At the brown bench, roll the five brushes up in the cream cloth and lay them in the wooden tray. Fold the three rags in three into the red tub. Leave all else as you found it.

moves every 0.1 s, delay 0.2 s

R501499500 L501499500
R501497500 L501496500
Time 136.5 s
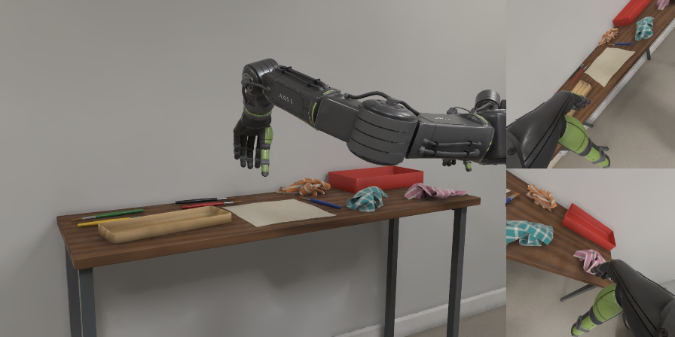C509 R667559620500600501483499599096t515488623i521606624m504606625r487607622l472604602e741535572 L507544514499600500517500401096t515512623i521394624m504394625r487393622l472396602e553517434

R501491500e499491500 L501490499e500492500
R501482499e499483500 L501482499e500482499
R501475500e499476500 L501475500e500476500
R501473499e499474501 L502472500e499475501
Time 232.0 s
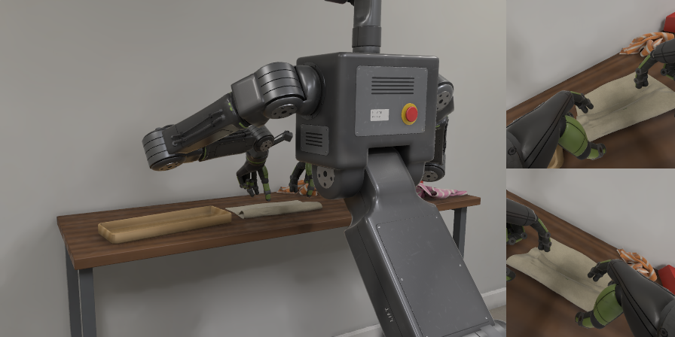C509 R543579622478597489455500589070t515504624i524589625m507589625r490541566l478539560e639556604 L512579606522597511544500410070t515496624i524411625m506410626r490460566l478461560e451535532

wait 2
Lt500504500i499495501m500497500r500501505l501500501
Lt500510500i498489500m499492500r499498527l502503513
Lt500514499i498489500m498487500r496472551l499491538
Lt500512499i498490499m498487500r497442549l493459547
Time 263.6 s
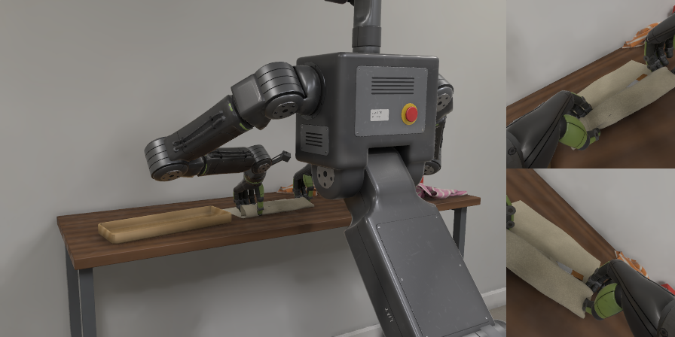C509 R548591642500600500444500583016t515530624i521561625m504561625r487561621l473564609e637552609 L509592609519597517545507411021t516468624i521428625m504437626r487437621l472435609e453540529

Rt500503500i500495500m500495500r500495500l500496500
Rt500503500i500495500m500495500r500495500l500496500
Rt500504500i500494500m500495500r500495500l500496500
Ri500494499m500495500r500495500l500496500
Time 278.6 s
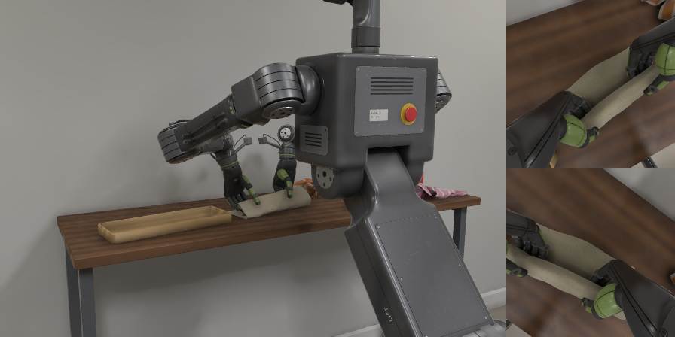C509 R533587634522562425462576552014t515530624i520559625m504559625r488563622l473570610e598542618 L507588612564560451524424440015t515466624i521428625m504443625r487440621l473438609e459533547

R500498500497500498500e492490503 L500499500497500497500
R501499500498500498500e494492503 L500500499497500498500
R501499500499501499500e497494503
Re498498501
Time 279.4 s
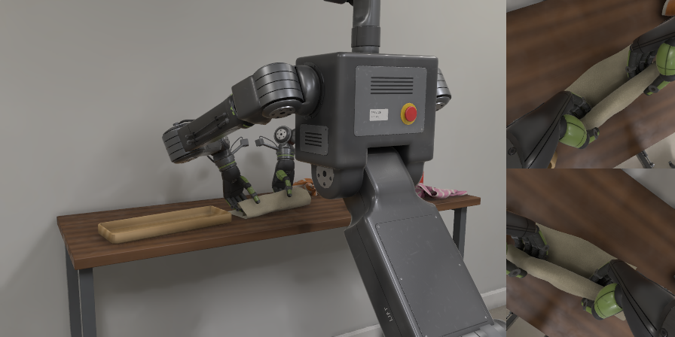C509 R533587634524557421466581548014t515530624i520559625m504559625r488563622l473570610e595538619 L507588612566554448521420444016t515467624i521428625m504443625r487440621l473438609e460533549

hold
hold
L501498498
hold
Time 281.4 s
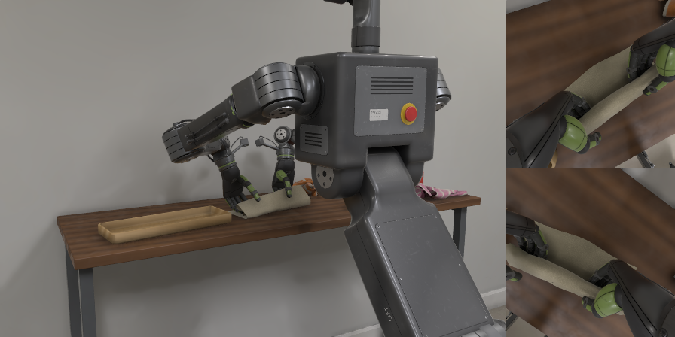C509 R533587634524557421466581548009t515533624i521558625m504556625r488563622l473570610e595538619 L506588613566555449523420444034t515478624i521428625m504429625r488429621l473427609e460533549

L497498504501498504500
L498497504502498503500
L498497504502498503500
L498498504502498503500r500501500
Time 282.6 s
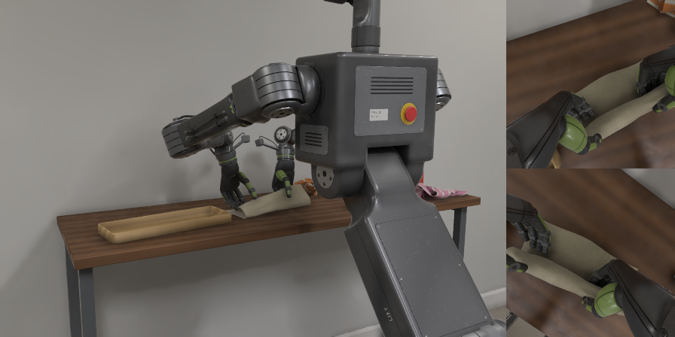C509 R533587634524557421466581548009t515533624i521558625m504556625r488563622l473570610e595538619 L503587618562566458537428442036t515479624i521428625m504428625r488427621l473425609e460530550

L501498498502500501500t500503500i500497500m500497500r500497500l500497500
L501498498503500502500t500515500i500485500m500486500r500486500l500486500
L501498498503500503500t500516500i500485500m500485500r500485500l500485499e496495498
L501498498504499503500r500488500
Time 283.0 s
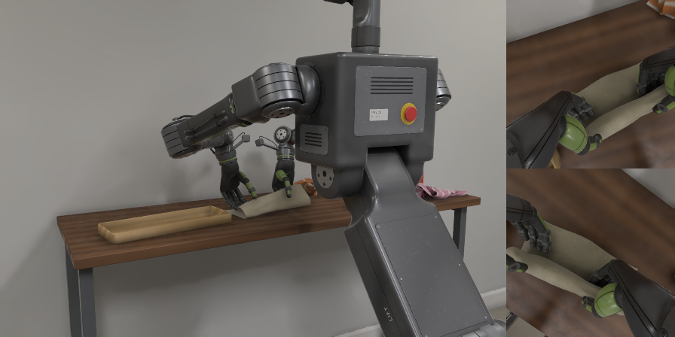C509 R533587634524557421466581548009t515533624i521558625m504556625r488563622l473570610e595538619 L503587618561568459538430440044t515483624i521423626m504423625r488423621l472420610e459530550

L502496498506499504500i500496500m500495500
L503497497506499506500l501500500
L502497497507499506500l501502501
L503496497508499506500l500501501
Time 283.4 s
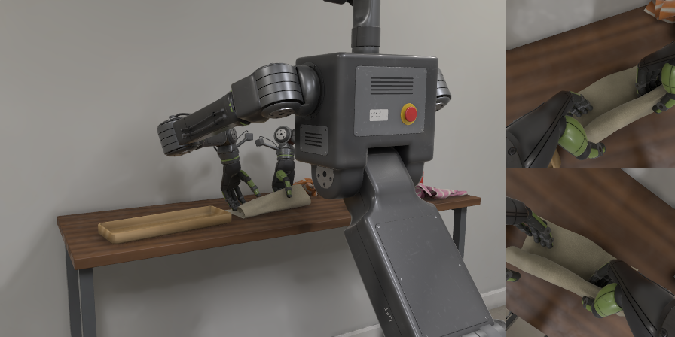C509 R533587634524557421466581548009t515533624i521558625m504556625r488563622l473570610e595538619 L504587618557575465543437436068t515495624i521412626m504412625r488411621l473410609e456528547

L503497496508499506500l499499500
L503497496508499507500
L503497496508499507500
L503496497508499506500
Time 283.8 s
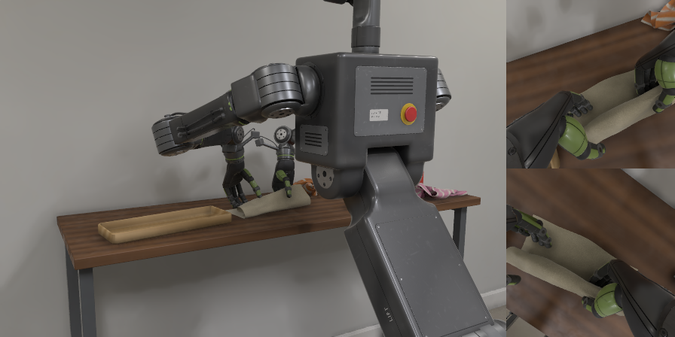C509 R533587634524557421466581548009t515533624i521558625m504556625r488563622l473570610e595538619 L504586617550583475549449429068t515495624i521412626m504412625r488411621l472410609e454528544

L503497497508499506500
L503498497508499507500
L503500496507498507500
L503501496507499506500
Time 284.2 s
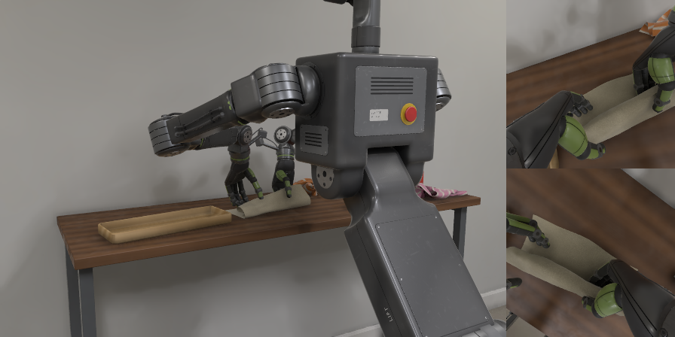C509 R533587634524557421466581548009t515533624i521558625m504556625r488563622l473570610e595538619 L505585616542590487555463425068t515495624i521412626m504412625r488411621l472409609e453528541

L503501496508499506500
L504501496508499507500
L504501496508499507500
L504501497508499507500
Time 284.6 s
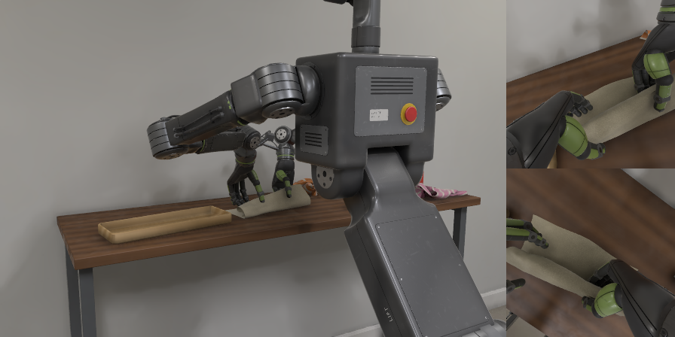C509 R533587634524557421466581548009t515533624i521558625m504556625r488563622l473570610e595538619 L506586615534594498559477422068t515495624i521412626m504412625r488411621l472409609e452530540

L503502496507499507500
L504502496507499507500
L503502496507499507500
L503504497507500506500
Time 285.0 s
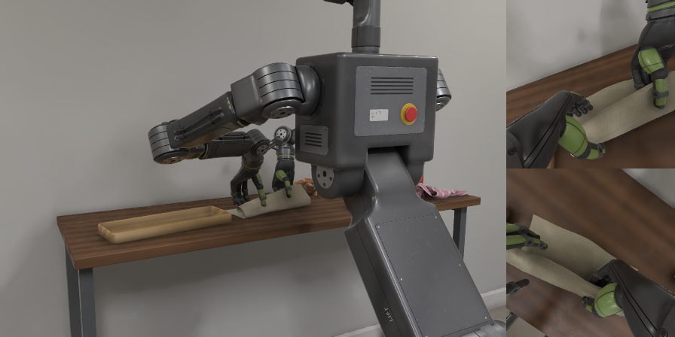C509 R533587634524557421466581548009t515533624i521558625m504556625r488563622l473570610e595538619 L507587614524597509561493421068t515495624i521412626m504412625r488411621l472409609e453533539

L503507498506500505500e503505500
L502509498505500504500
L502508499504500503500
L502507498503500502500
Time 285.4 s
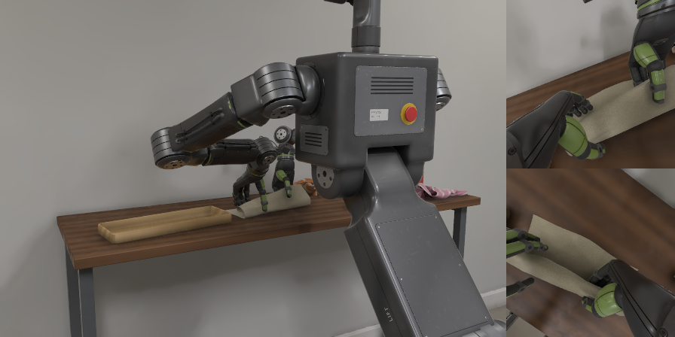C509 R533587634524557421466581548009t515533624i521558625m504556625r488563622l473570610e595538619 L508590614516597518562505421068t515495624i521412626m504412625r488411621l472409609e454535538

L501503499
hold
hold
hold
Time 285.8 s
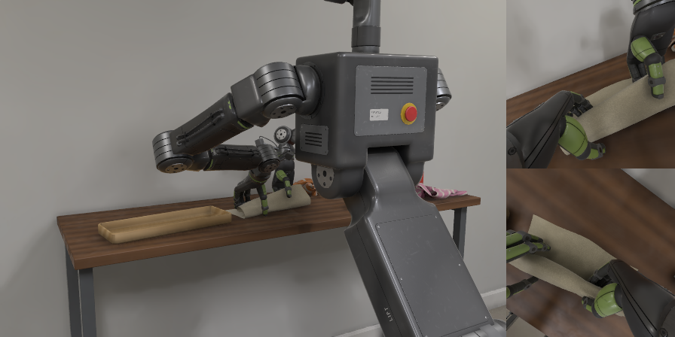C509 R533587634524557421466581548009t515533624i521558625m504556625r488563622l473570610e595538619 L508592613515597521561508422068t515495624i521412626m504412625r488411621l472409609e455537538

Lt500487500i500511500m500512500r500512500l500512500
hold
L501499499t500488500i500511500m500512500r500512500l500511500
Lt500490500i500512500m500512500r500512500l500511500
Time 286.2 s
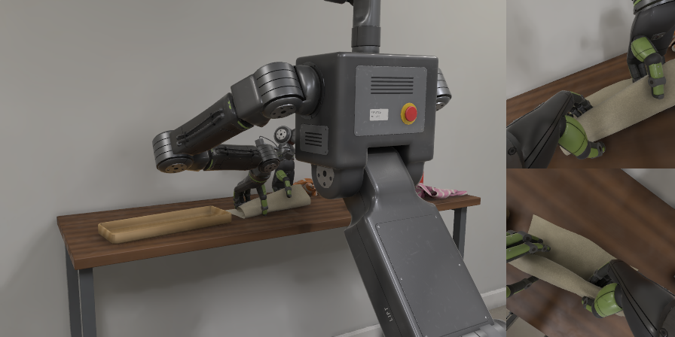C509 R533587634524557421466581548009t515533624i521558625m504556625r488563622l473570610e595538619 L508592613515597521562508422051t515486624i521420626m504420626r488420622l472420609e455537538

L501499498t500491500i500513500m500512500r500512500l500512500
Lt500491500i500506500m500506500r500505500l500504500
L501499499500499501500t500498500i500502499r500507500l500506500
L501499499t501497499i500504499m500502499r500507500l501507500
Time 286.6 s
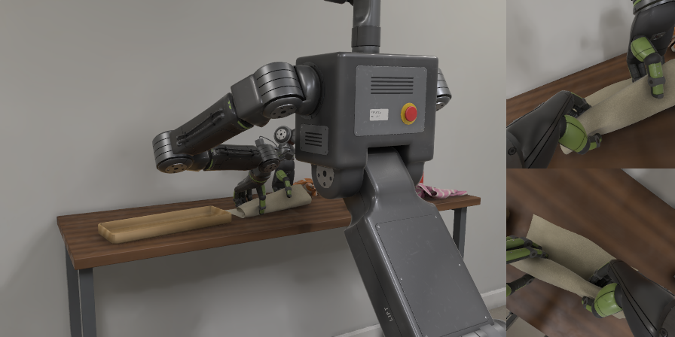C509 R533587634524557421466581548009t515533624i521558625m504556625r488563622l473570610e595538619 L508592613515597521562508422027t515476624i521433626m504433626r488433622l472431609e455537538

Lt501493498i500508499m500505499
Lt501490498i500508499r500503499
L501499499r500503499
L501500499t501491498i499504499m500503499l500502500
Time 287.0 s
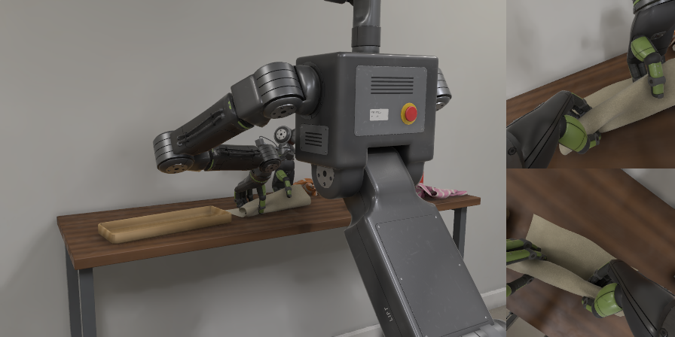C509 R533587634524557421466581548009t515533624i521557625m504556625r488563622l473570610e595538619 L508592613514597521562508422019t515472623i521439625m504437625r487437622l473438609e455537538

L501500499t501491498r500502499l500502500
Lt500495499i500501500m500502500l500502500
Ll500502500
L501500499m500502500
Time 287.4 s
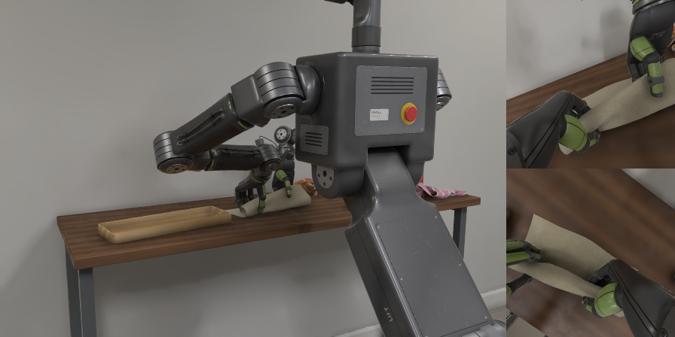C509 R533587634524557421466581548009t515533624i521557625m504556625r488562621l473570610e595538619 L508592613514597521562508422016t515471623i520442624m504438625r487436622l473440609e455537538

Lm500503499r500501500
Lt500496499l500501500
Lt500498500i500500501m500502500
Lt500499500i500499501
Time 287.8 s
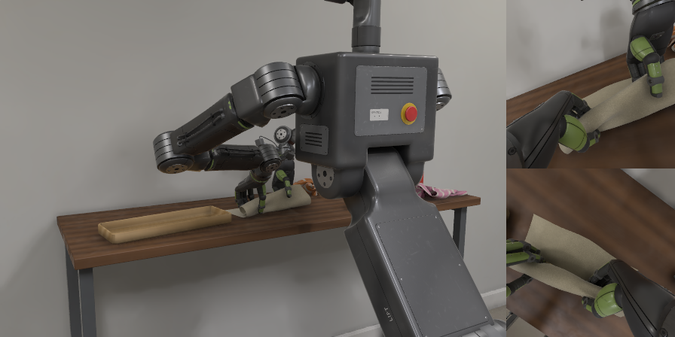C509 R533587634524557421466581548009t515533624i521557625m504556625r488562621l473570610e595538619 L508592613514597521562508422016t515471624i521442624m504438625r487436622l473442609e455537538

hold
Ll500501500
hold
L501501498t500499500
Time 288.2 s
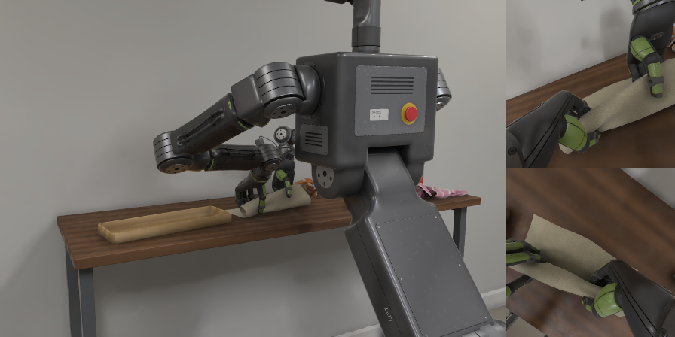C509 R533587634524557421466581548009t515533624i521557625m504556625r488562621l473570610e595538619 L508592613514597521562508422017t515472624i521441625m504438626r487437622l473442609e455537538

hold
hold
hold
hold
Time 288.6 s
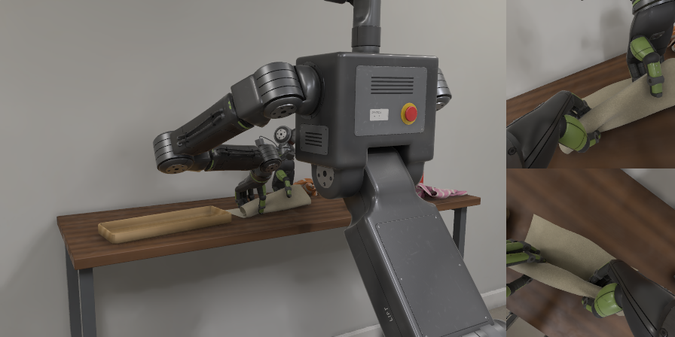C509 R533587634524557421466581548009t515533624i521557625m504556625r488562621l473570610e595538619 L508592613514597521562508422018t515473624i521441625m504438625r487437622l472443609e455538538

R499498502500499501500
R498498504501498501500t500499500i500501500m500504500r500502500l500501500
R496498506502498501500t500493500i500508500m500510500r500506500l500503500
R495499507503498501500t500490500i500513500m500514500r500509500l500504500
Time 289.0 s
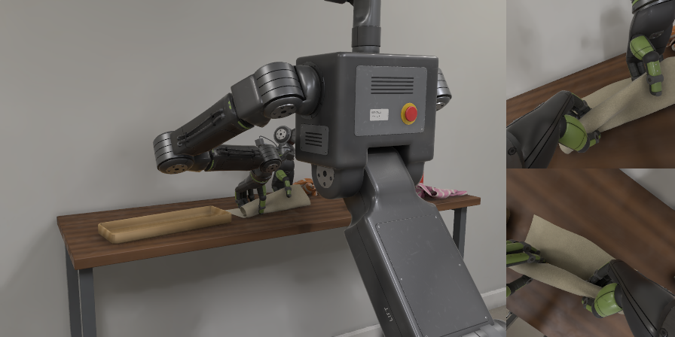C509 R532587635525557422465580548009t515533624i521558625m504557625r488563621l473570610e594537619 L509592612514597521562508422018t515473624i521440625m504438626r487437622l472443609e456538538

R494498507503498502500t500491500i500513500
R495498506503498502500
R496498505504498502500i500502500
R497498504504499502500
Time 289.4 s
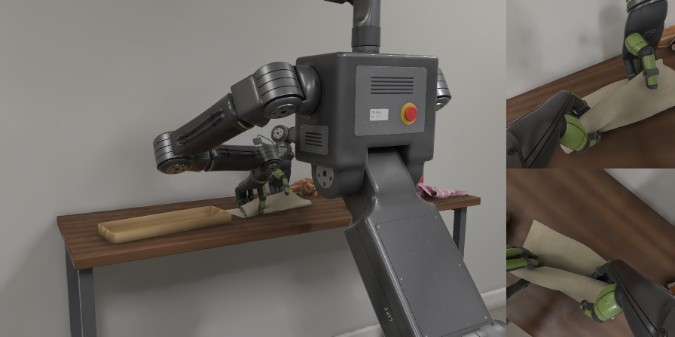C509 R530587638526561425461578550033t515523624i521572625m504571625r488572622l473573610e590535619 L509592612514597521562508422018t515473624i521440625m504438626r487437622l472443609e456538538

R497498504503499503500
R497498504503499503500
R498498503503499502500
R498498502
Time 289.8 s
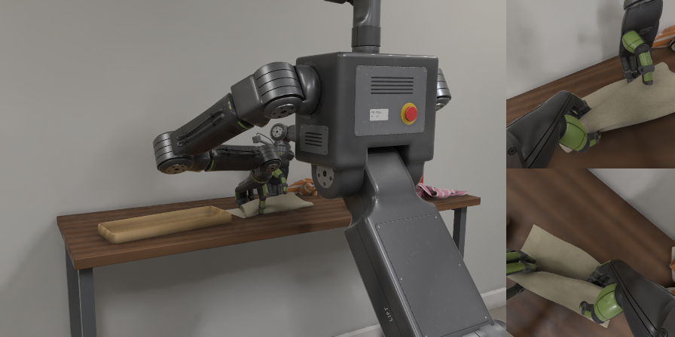C509 R528587640525566429458574553033t515523624i521571625m504571625r488572622l473574610e590534620 L509592612514597521562508422018t515473624i521440625m504438626r487437622l472443609e456538538

hold
R500499500501500500500
hold
hold
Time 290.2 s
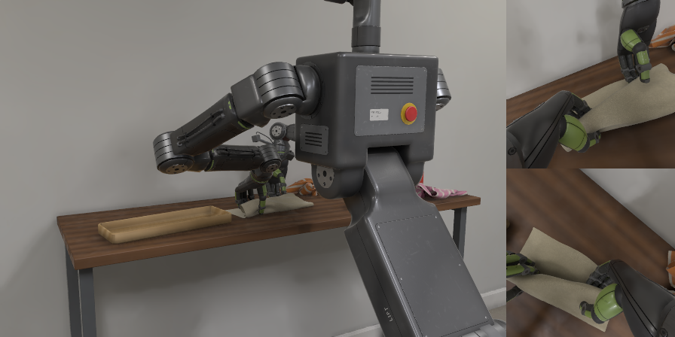C509 R527587641525567430457572554033t515523624i521571625m504571625r488572622l473574610e590534620 L508592612514597521562508422018t515473624i521440625m504438626r487437622l472443609e456538538

hold
hold
hold
L500500500499500499500
hold
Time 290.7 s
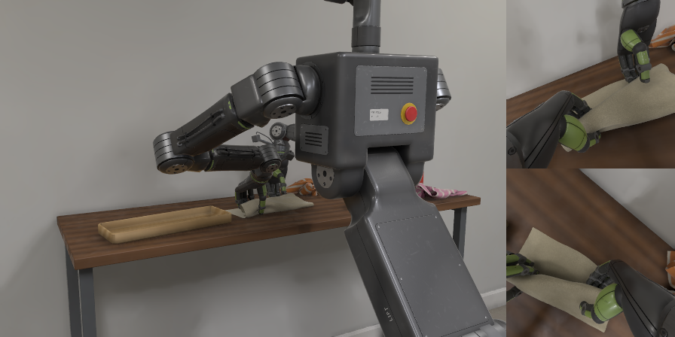C509 R527587641525567430457572554033t515523624i521571625m504571625r488572622l473574610e590534620 L509592612514597521562508422018t515473624i521440625m504438626r487437622l472443609e456538538

R501499499 L500500500499500499500
hold
hold
hold
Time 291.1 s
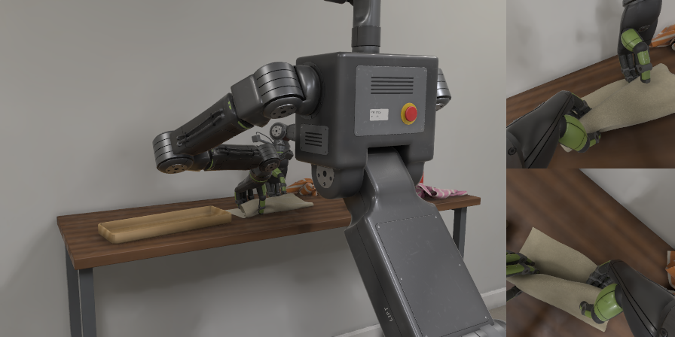C509 R527587641525567430457572554033t515523624i521571625m504571625r488572622l473574610e590534620 L508592613516597519562506422018t515473624i521440625m504438626r487437622l472443609e455537538

R502499498501500501500t500493500i500507500m500507500r500506500l500507500
R503499497t500483500i500516500m500516500r500514500l500514500
R504499496502500502500r500514500
R504498496503500503500t500490500m500510500r500510500
R505499496504501504500m499508500r500506500l500503499
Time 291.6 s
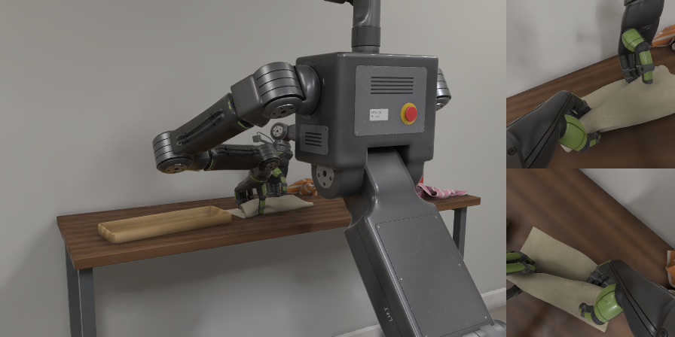C509 R528587641524568431456571555053t515513624i521582625m504580625r488581622l473584610e593535620 L508592613516597519562506422018t515473624i521440625m504438626r487437622l472443609e455537538

R506500495505501504500m499506500r500505500
R507501494506501504500m499506500r499505500
R508501492506501505500l500501500
R509501492506501505500
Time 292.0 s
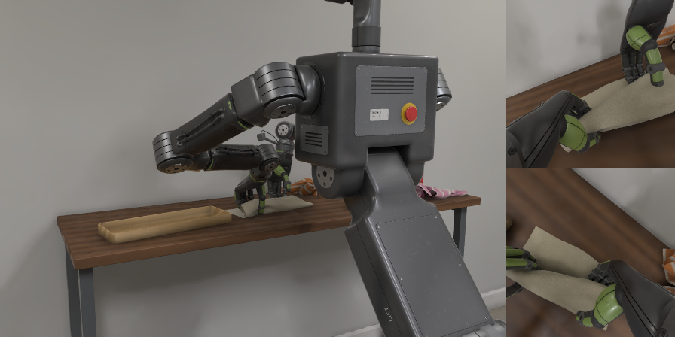C509 R529586639519575436452564561066t515506624i521587625m504587625r488587621l473589609e601539620 L508592613516597519562506422018t515473624i521440625m504438626r487437622l472443609e455537538

R509501492505500505500
R508501492505500505500
R507501491506501505500m500500501
R507501491506501505500m500499500
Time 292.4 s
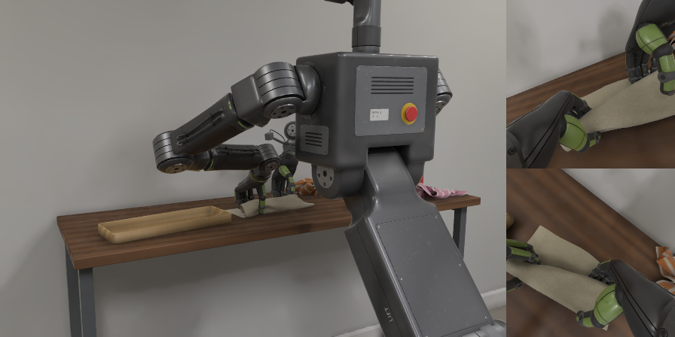C509 R532587637513582444448554566067t515506624i521587625m504590625r487589621l473590609e611543619 L508592613516597519562506422018t515473624i521440625m504438626r487437622l472443609e455537538

R507501491506501505500m500498500r500499500
R506501492506501505500m500497500
R506501492506500505500r500498500
R506501492507500505500
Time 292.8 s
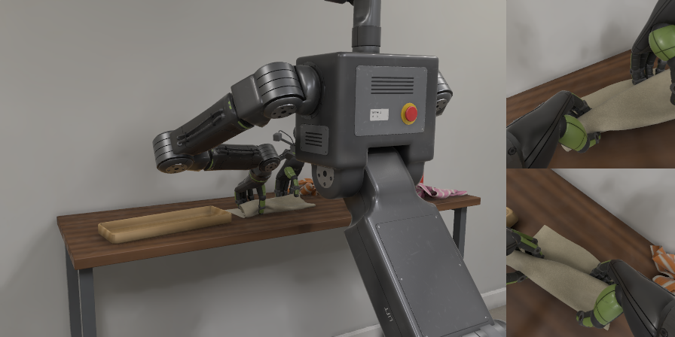C509 R535587634506588452446543572067t515506624i521587625m504590625r487590621l473590609e619546617 L508592613516597519562506422019t515474624i521440625m504438626r487437622l472443609e455537538

R506500492507501505500r500498500
R506501491506501505500m501498500
R506501492506500505500
R505501493506500505500
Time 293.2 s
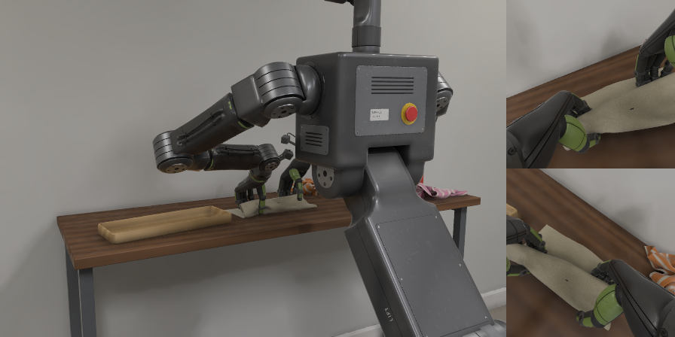C509 R537588631499592462443531576067t515506624i521587625m504589625r487589621l473590609e627548614 L509592613516597519562506422020t514474624i521440625m504438626r487436622l472443609e455537538

R505502493507500505500
R504502493507501505500
R504502493506501505500m500498499e515502494
R504502493506500505500
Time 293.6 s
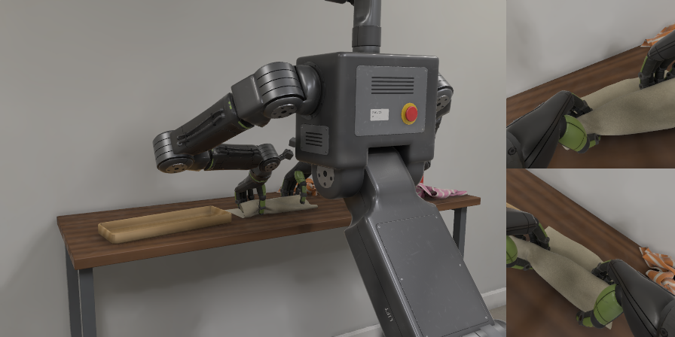C509 R539589629491595471442518579067t515506624i521588625m504588625r487588621l473590609e633551611 L509592613516597519562506422020t514475624i521440625m504438626r487436622l472443609e455537538

R504502494507500505500
R504502494506500505500m499499500
R504501494505500504500
R503500495504500503500i501499501
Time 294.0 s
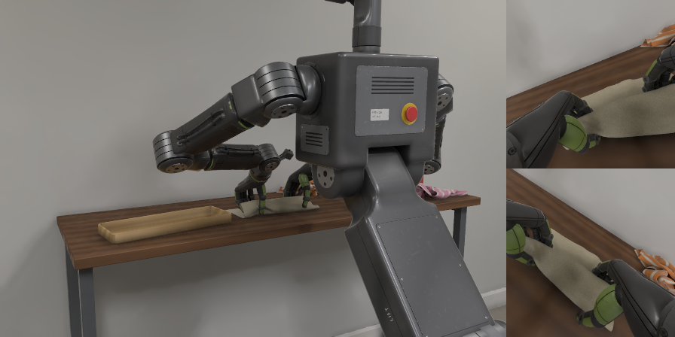C509 R540590627484597481441506581066t515506624i521588625m504587625r487588621l473590609e639552608 L509592612516597519562506422021t513476624i521440625m504438626r487435622l472443609e455537538

R502500496504500503500m500499501
R501501497503501502500
R501501497502501501500i500498500
R501500498501500501500
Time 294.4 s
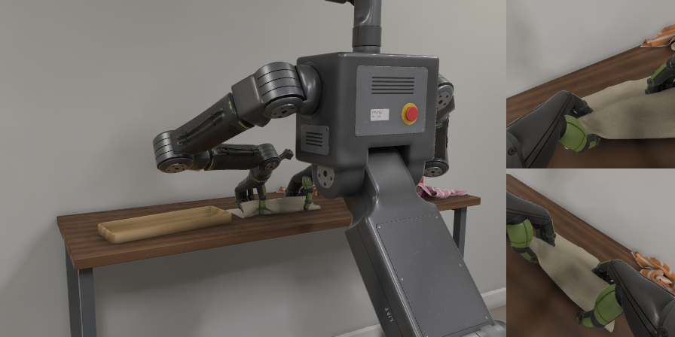C509 R541591626479597487442498581067t515506624i521589626m504587625r487588621l473590609e642553605 L509592613516597519562506422021t513476624i521440625m504438626r487435622l472443609e455537538

Ri500497499
hold
hold
Rm500501499
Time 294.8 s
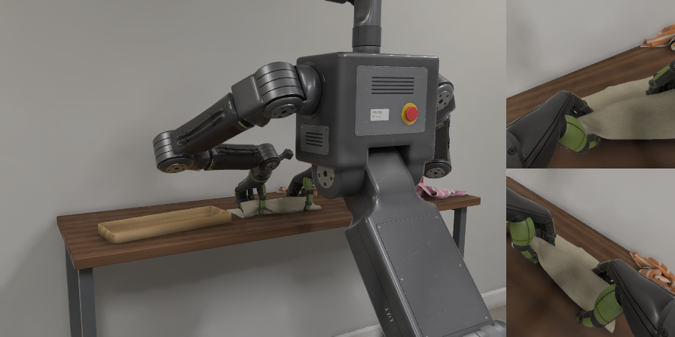C509 R541591625478597489442496581066t515506624i521588625m504587626r487588621l473590609e643553604 L509592613516597519562506422022t513476625i521440625m504438626r487435622l472443609e455537538

Rm500501500
Ri499498501
hold
hold
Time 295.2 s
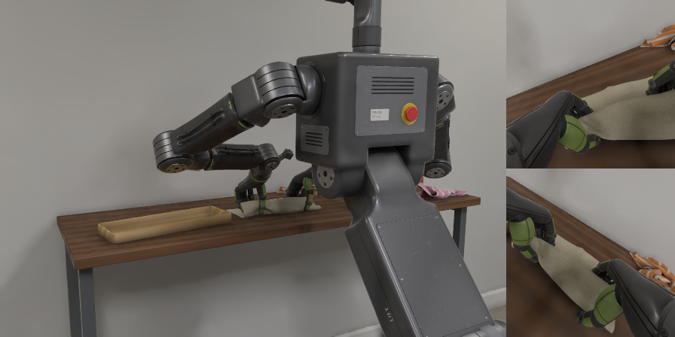C509 R541591625478597489442496581066t515506624i522588625m504587625r487588621l473590609e643553604 L509592613516597519562506422022t513476625i521440625m504438626r487435622l472443609e455537538

Ri500497500
hold
hold
hold
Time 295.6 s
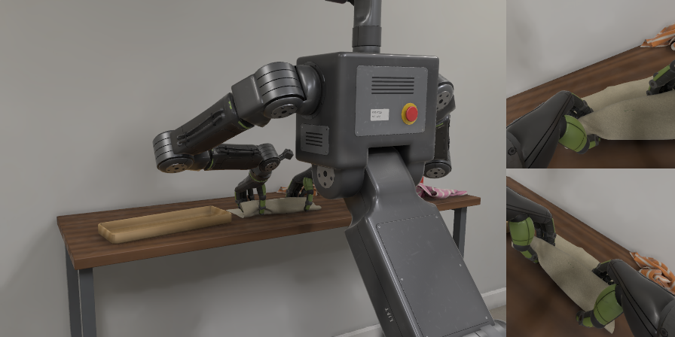C509 R541591625478597489442496581066t515506624i521587626m504588626r487588621l473590609e643553604 L509592613516597519562506422022t513476625i521440625m504438626r487435622l472443609e455537538

L500499499500500500500
hold
hold
hold
L500499499500500500500
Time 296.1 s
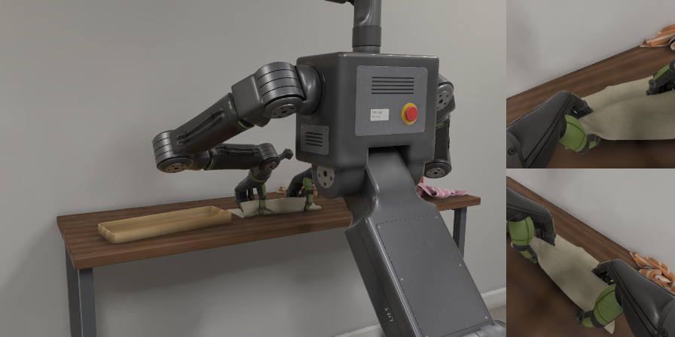C509 R541591625478597489442496581066t515506624i521587625m504588626r487588621l473590609e643553604 L509592612516597519561505421022t513476625i521440625m504438626r487435622l472443609e455537538

hold
hold
hold
hold
Lt502496500i500498500m499500500r501500499l500497500
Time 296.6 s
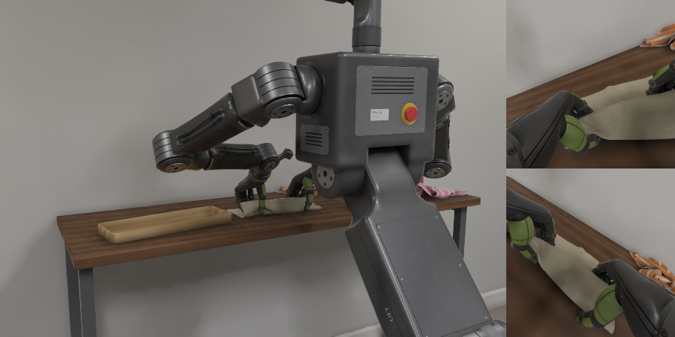C509 R541591625478597489442496581066t515506624i521587625m504588626r487588621l473590609e643553604 L509592612516597519561505421022t513476625i521440625m504438626r487435622l472443609e455537538

Lt502500500i500492500m500494500r501496499l500491501
Lt502504499i500487500m500491499r500492499l500487501
Ri500499500 Li500488500m500491499r500492500l500487500
Ri500501500 Lt500504500m500492500r500494500l501492499
Ll500492499
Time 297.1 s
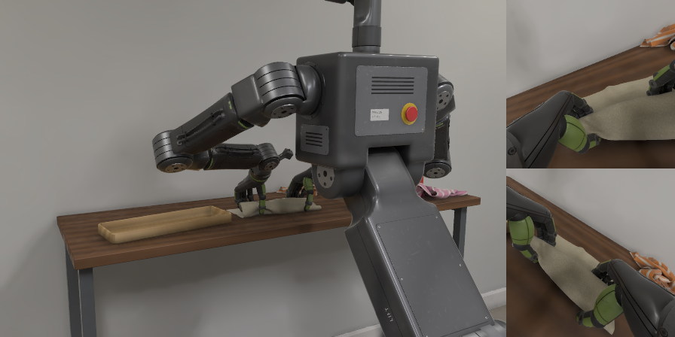C509 R541591625478597489442496581065t515506624i521586626m504588626r487588621l473590609e643553604 L508592612516597519561505421031t515478624i521431625m504432625r487429621l472433610e455537538

Li500499500m500498500
Ri500501500
Ll500499500
hold
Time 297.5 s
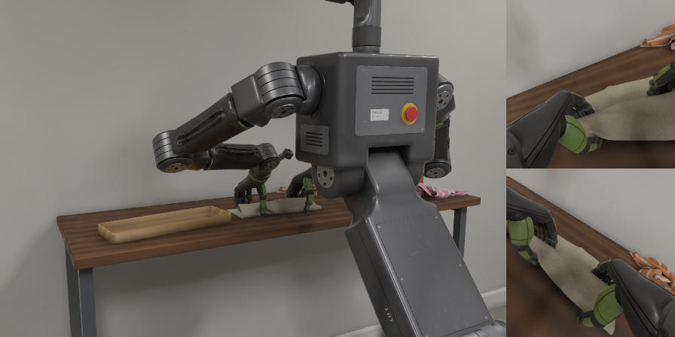C509 R541591625478597489442496581066t515506624i521587626m504588626r487588621l473590609e643553604 L508592612516597519562505421040t515481624i521426625m504426625r488425622l472423609e455537538

hold
R500494500t500510501i500492500m500492500r500491500l500493500 L500495500t500499500i500501500m500501500r500501500l500501500
R500489500t500513501i500489500m500488500r500488500l500489500 L500491501501499500500
R499483501t500512500i500489500m500488500r500488500l500490500 L500485501
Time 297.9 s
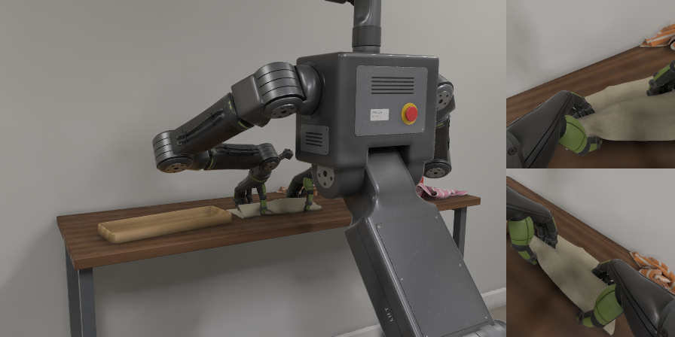C509 R541591625478597489442497581066t515506624i521587626m504587626r487588621l473589609e643553605 L509592612516597519562505421040t515481624i521426625m504426625r488425622l472423609e455537538

R498480502t500502500i500499500m500499500r500495500 L499480502
R497479504t500506499i500497499m500498499r500495500l500495500 L497479503499501500500
R497482507500501499500t500499500i500498500r500494500l499493500 L496482505499502500500
R494489512500503499500t500504499i500495499m500496499r500495500 L494488509499504500500
